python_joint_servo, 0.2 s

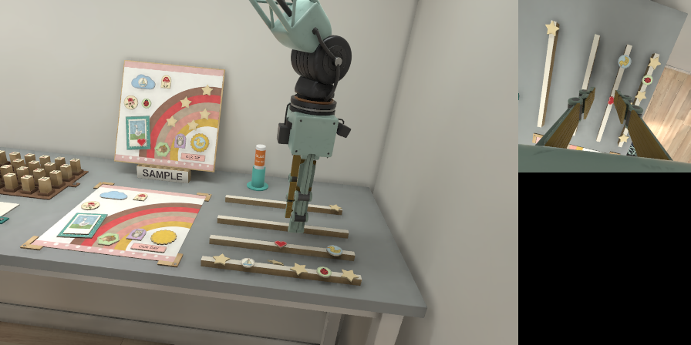R joints 59 48 85 1 47 23, 488 -755 79, 0 2 -100, -99 -12 -1, 50. Torso joints 121. Camera -198 -687 464, 92 3 -39, 6 -99 8
arm.servo_j([1.030, 0.843, 1.485, 0.016, 0.827, 0.407])
arm.gripper.move(0.050)
torso.move(0.121)

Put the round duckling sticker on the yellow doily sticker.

arm.servo_j([1.071, 0.885, 1.390, 0.001, 0.867, 0.460])
